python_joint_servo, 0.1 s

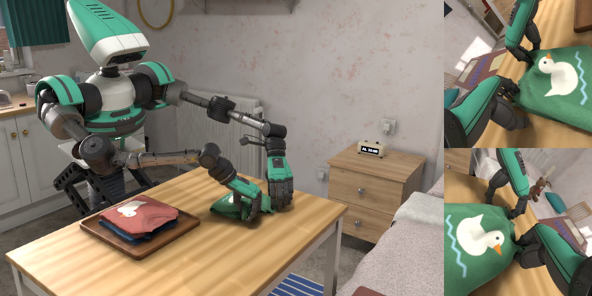R joints 80 9 -56 50 60 -59 -12, 708 -8 23, 0 0 -100, 74 67 0, 0, tips 16 38 124, 22 54 127, 4 48 125, -12 47 122, -28 49 109. L joints 83 24 -65 51 83 -58 -28, 710 123 20, -1 -2 -100, -69 72 -1, 60, tips 15 -10 124, 21 -85 126, 4 -84 125, -12 -85 122, -28 -87 109. Torso joints 170. Base. Camera 1339 -851 604, -61 71 -33, 76 65 -2
right.servo_j([1.390, 0.157, -0.977, 0.868, 1.056, -1.037, -0.212])
right.gripper.move(0.000)
right.move_thumb(0.016, 0.038, 0.124)
right.move_index(0.022, 0.054, 0.127)
right.move_middle(0.004, 0.048, 0.125)
right.move_ring(-0.012, 0.047, 0.122)
right.move_little(-0.028, 0.049, 0.109)
left.servo_j([1.446, 0.420, -1.126, 0.896, 1.451, -1.013, -0.488])
left.gripper.move(0.060)
left.move_thumb(0.015, -0.010, 0.124)
left.move_index(0.021, -0.085, 0.126)
left.move_middle(0.004, -0.084, 0.125)
left.move_ring(-0.012, -0.085, 0.122)
left.move_little(-0.028, -0.087, 0.109)
torso.move(0.170)
base.move(0.000, 0.000, 0.000)

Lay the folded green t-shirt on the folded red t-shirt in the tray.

right.servo_j([1.390, 0.156, -0.977, 0.866, 1.056, -1.037, -0.213])
right.move_thumb(0.021, 0.079, 0.100)
right.move_index(0.019, 0.025, 0.112)
right.move_middle(0.005, 0.037, 0.119)
left.servo_j([1.446, 0.418, -1.126, 0.894, 1.451, -1.012, -0.489])
left.gripper.move(0.059)
left.move_thumb(0.015, -0.012, 0.124)
left.move_index(0.021, -0.082, 0.126)
left.move_middle(0.004, -0.082, 0.125)
left.move_ring(-0.012, -0.082, 0.122)
left.move_little(-0.028, -0.084, 0.109)
